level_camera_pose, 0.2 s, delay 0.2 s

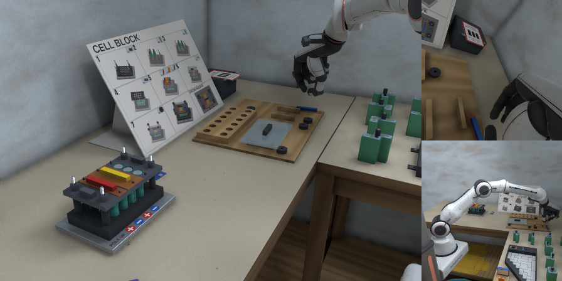R 302 406 1160, 8 100 4, -34 -1 94, 3, tips 24 49 154, 26 85 156, 9 62 105, -14 57 93, -31 55 85. Base. Camera 469, 0 44 90, 100 0 0
R576601540508600504466499594003t500500500i500500500m500500500r500500500l500500500 B500500500

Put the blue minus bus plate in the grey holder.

R575602540500600501491499600003t500499500m500500499
